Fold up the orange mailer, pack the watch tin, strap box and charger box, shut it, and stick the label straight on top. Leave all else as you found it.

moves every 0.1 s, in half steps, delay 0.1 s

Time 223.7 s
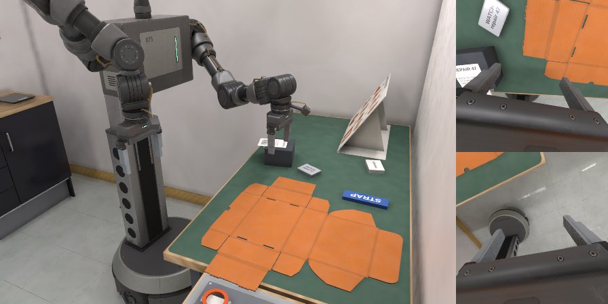C526 R437613465500600500443500418110e392499468 L541631526500600500443500418110e502601589

hold
R500496500 L500496500
R500486500e500486500 L500486500e500486500
R500470500e501470498 L500470500e500470500
R502456501e500458500 L499456502e500458500
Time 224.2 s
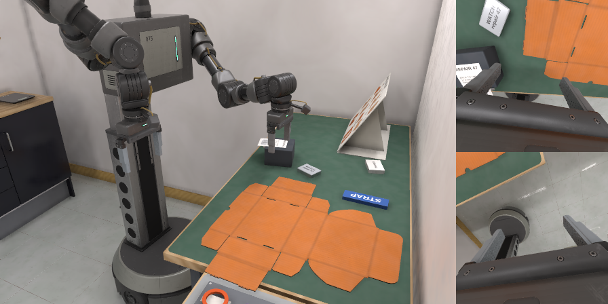C526 R437612465500600500443500418110e392498468 L541630526500600500444500417110e502600589

R500448503e497452503 L499448502e501454498
R499448502e497452503 L499448502e501454498
R499452502e499452502 L500450500e501454498
R500456500e500456500 L500456500e500456500
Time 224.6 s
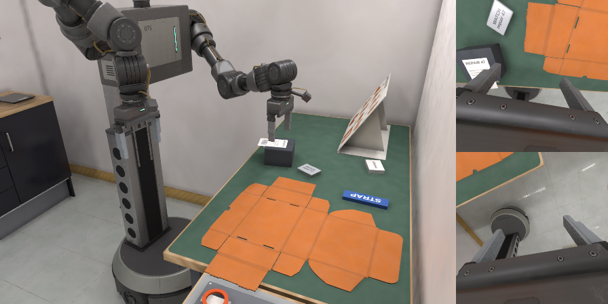C526 R437600465500600500443500418110e392488469 L541619526500600500443500418110e502591589

R500458500e500458500 L500458500e500456500
R500460500e501460498 L502460501e500458500
R500456500e500458500 L502458501e500458500
R500456500e500458500 L500458500e500458500
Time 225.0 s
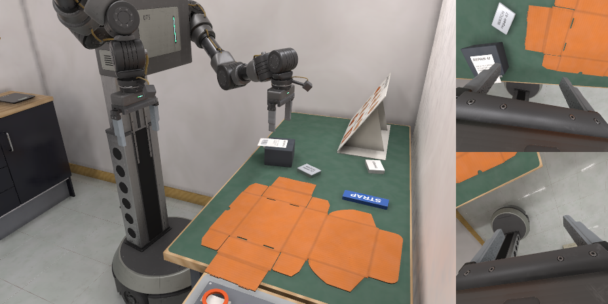C526 R437592465500600500443500418110e392479469 L541610526500600500444500417110e502582589

R500456500e500458500 L500458500e500458500
R499460502e501458498 L500458500e500458500
R500464500e504460498 L500462500e499460502
R500474500e507468495 L500474500e497466503
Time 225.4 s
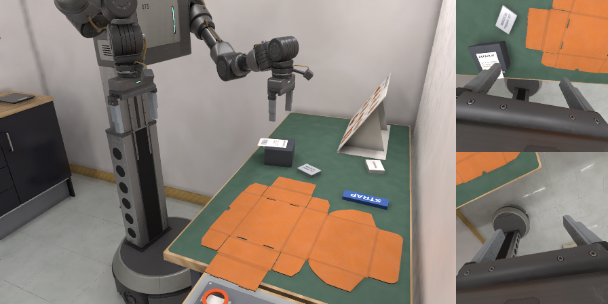C526 R437583465500600500443500418110e392470469 L541602526500600500444500417110e502573589

R500486500 L499488502
hold
R502500501 L500500500
hold
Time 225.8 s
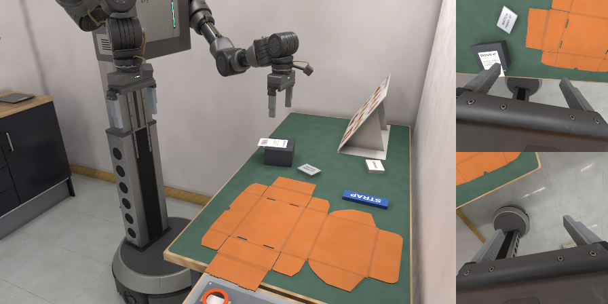C526 R437580465500600500443500418110e392466468 L541598527500600500443500418110e502568589

hold
hold
B507500500
B521500500
B536500501
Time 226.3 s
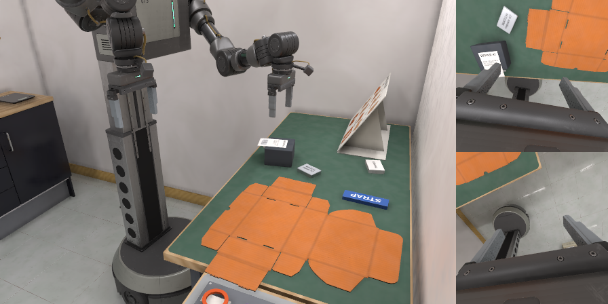C526 R437580465500600500443500418110e393466468 L542598526500600500444500417110e503568588

B548500501
B555500501
B555500501
B551500501
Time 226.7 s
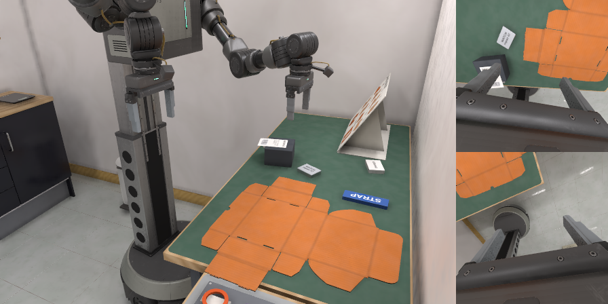C526 R453580454500600500443500418110e409466457 L557598516500600500444500417110e518568578

B542500501
B527500500
B512500500
hold
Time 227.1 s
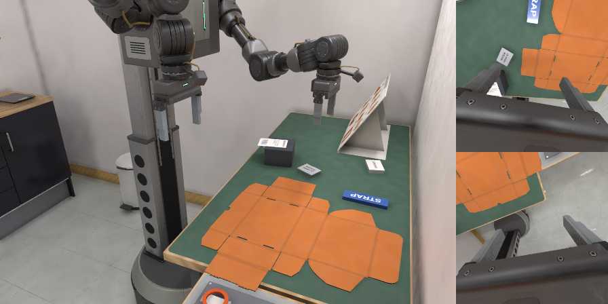C526 R469581444500600500444500417110e424466447 L573599505500600500444500417110e533568568

hold
hold
hold
hold
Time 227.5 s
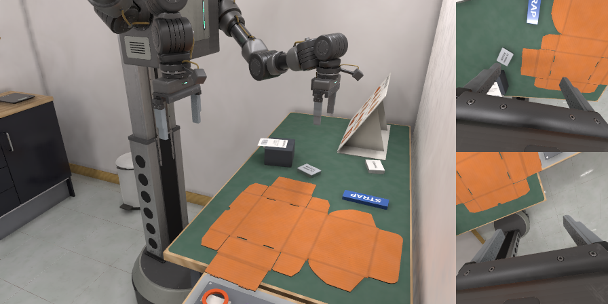C526 R468580444500600500444500417110e424466447 L572598506500600500444500417110e533568568

hold
L505508504498502499500
L513528516497506492500
L524556531493512484500
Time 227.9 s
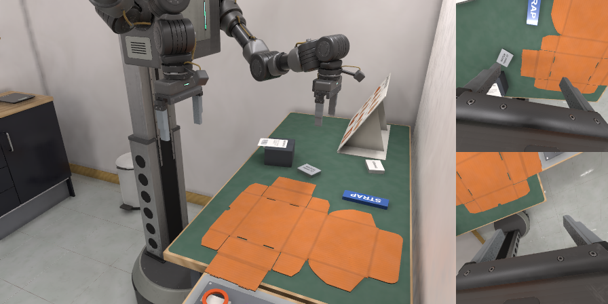C526 R469580444500600500444500417110e424466447 L573599505500600500444500417110e533569568

L532582543491518477500
L530598552489526472500
L517602560489534470500
L499594562491538471500
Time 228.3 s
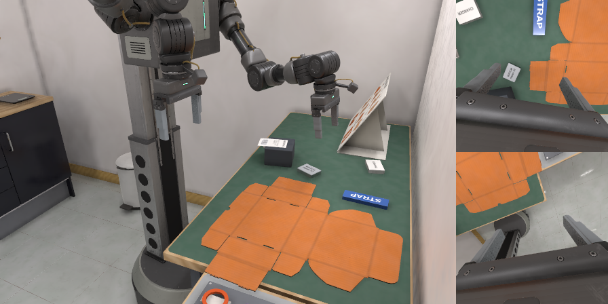C526 R468580444500600500444500417110e424466447 L578612512513599495436504424110e532583581

L483578554492536472500
L474560543494532479500
L477540530496522486500
L488518514498510493500
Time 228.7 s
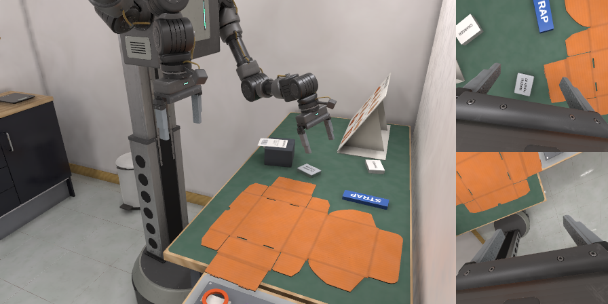C526 R469580444500600500444500417110e424466447 L577630524530594483420515442110e526598603

hold
hold
hold
L500500500
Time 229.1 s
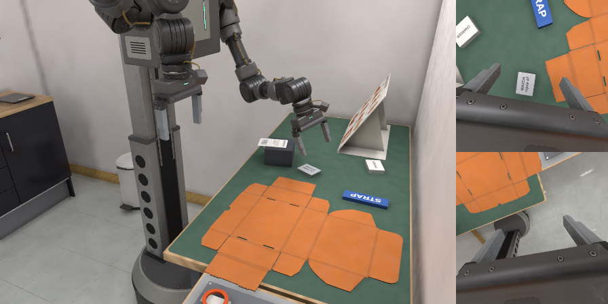C526 R469580444500600500444500417110e424466447 L575634527533592479417518448110e525600607

hold
R501500498500500497500
R504500495500498494500
R506498492501498493500
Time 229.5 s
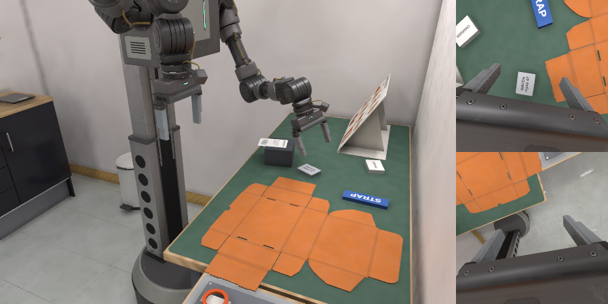C526 R469580444501600500444500417110e424466447 L575634527533592479417518448110e525600607

R509498489501498490500
R512498486500496484500
R513496482498496480500e446524486
R514496478498496477500e438532484
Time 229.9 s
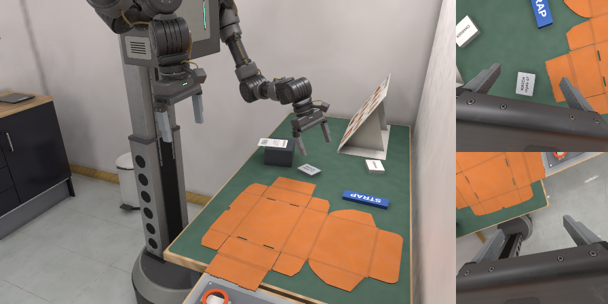C526 R471580442508600500446505416110e419468445 L575634527533592479417518448110e525600607

R516496475498496475500e434536485
R519492472496494471500e431540488
R520490467493496468500e427548490
R520490464492496467500e421558491
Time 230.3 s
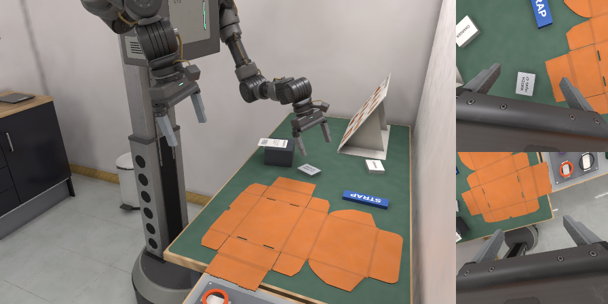C526 R474579436526596500450513414110e405475442 L575634526533592480417518448110e525600607

R520490462490498465500e421566493
R518488457487498466500e419576496
R518488455484500463500e418588501
R515488452484502463500e424596506
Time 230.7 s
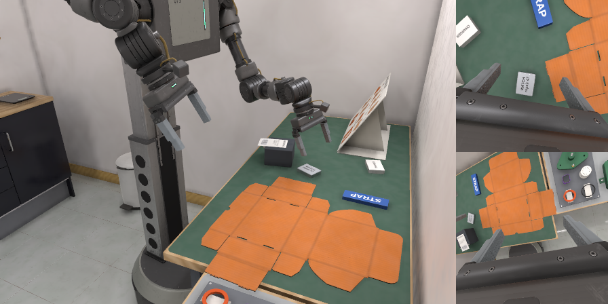C526 R478576428549587494456519412110e389488441 L575634527533592479417518448110e525600607

R512490452482504463500e426602513
R510490451480508465500e433614517
R508492451480510467500 L500498500500502500500
R503498450480512467500e451626529
